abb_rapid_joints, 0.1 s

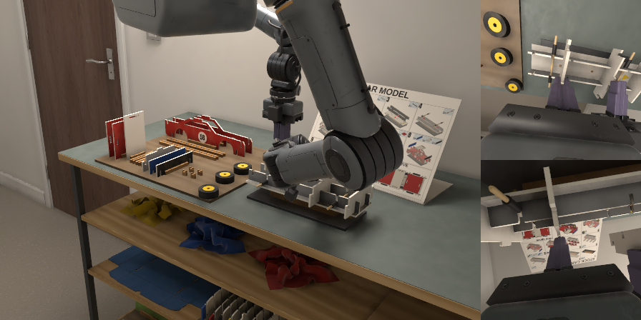R joints 18 24 -90 94 43 -31 31, 391 42 120, 77 41 -49, -47 88 0, 0. L joints 65 39 -101 113 -72 -28 5, 334 164 157, 0 0 -100, 40 -92 0, 4. Torso joints 750. Base. Camera -360 -893 610, 44 82 -37, 88 -47 0
T_ROB_R: MoveAbsJ [17.7,23.6,-90.4,93.8,43.4,-31.3,30.6], vmax, fine, tool0;
T_ROB_R: g_MoveTo 0.0;
T_ROB_L: MoveAbsJ [64.9,39.0,-101.0,112.5,-71.8,-28.0,4.5], vmax, fine, tool0;
T_ROB_L: g_MoveTo 4.4;
Set_torso [749.8];
Set_base [0.0,0.0,0.0];

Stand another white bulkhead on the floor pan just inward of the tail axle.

T_ROB_R: MoveAbsJ [17.6,23.6,-90.5,93.6,42.8,-31.7,30.8], vmax, fine, tool0;
T_ROB_R: g_MoveTo 0.4;
T_ROB_L: MoveAbsJ [63.5,34.7,-101.0,107.3,-70.6,-28.3,3.5], vmax, fine, tool0;
T_ROB_L: g_MoveTo 0.4;
Set_base [-0.1,0.2,0.0];
